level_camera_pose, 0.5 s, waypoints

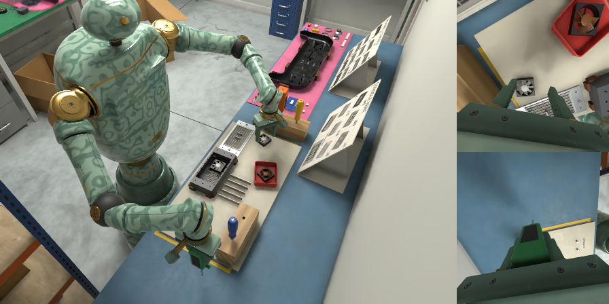R -73 866 378, -1 100 0, -88 -1 47, 42. L 162 978 945, 0 100 0, -91 0 -42, 64. Base. Camera 1057, 0 75 66, 100 -1 0
R482716344499600500412499547042 L540744486500600500409500458064 B500500500

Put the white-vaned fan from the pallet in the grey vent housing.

R482716344499600500412499547032 L541748494500600500426500433064
